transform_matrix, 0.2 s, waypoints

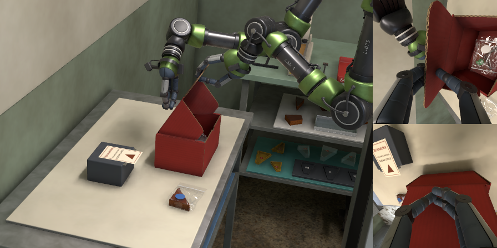R 602 -33 1035, -1 25 -97, -27 -93 -23, 0, tips 0 -5 145, 12 3 146, -12 3 146. L 501 -1 1155, 85 -20 -48, -47 11 -88, 0, tips 0 10 145, 12 -7 147, -12 -7 147. Base. Camera 505 1720 1849, 2 -89 -45, -100 -5 6
right matrix: 0.962 -0.272 -0.014 0.602 -0.261 -0.933 0.247 -0.033 -0.081 -0.234 -0.969 1.035; gripper: 0.000; thumb: 0.000 -0.005 0.145; index: 0.012 0.003 0.146; middle: -0.012 0.003 0.146
left matrix: -0.227 -0.471 0.852 0.501 -0.974 0.109 -0.199 -0.001 0.001 -0.875 -0.484 1.155; gripper: 0.000; thumb: 0.000 0.010 0.145; index: 0.012 -0.007 0.147; middle: -0.012 -0.007 0.147
base: 0.000 0.000 0.000

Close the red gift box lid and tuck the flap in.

right matrix: 0.962 -0.273 -0.014 0.602 -0.261 -0.933 0.247 -0.033 -0.080 -0.234 -0.969 1.035; thumb: 0.000 -0.004 0.144; index: 0.012 0.002 0.146; middle: -0.012 0.002 0.146
left matrix: -0.227 -0.437 0.870 0.500 -0.974 0.102 -0.203 -0.001 0.000 -0.894 -0.449 1.155; gripper: 0.001; thumb: 0.000 -0.008 0.136; index: 0.012 0.010 0.139; middle: -0.012 0.006 0.140
